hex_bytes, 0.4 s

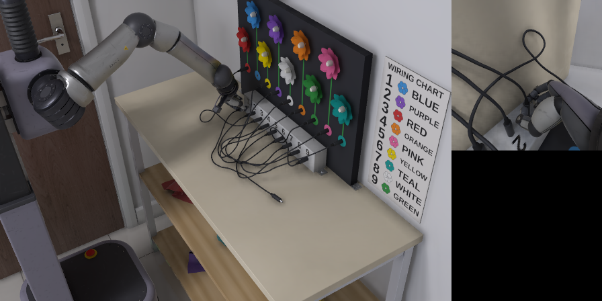R 3 986 1466, 66 75 2, -46 38 81, 0, tips 14 30 89, 16 46 91, 6 38 52, -8 37 46. Base. Camera 1013, -3 62 79, 100 6 0

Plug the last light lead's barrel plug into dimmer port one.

7D77F4837800800800FFF80D8267E18127E77E0800800800800800800800800800
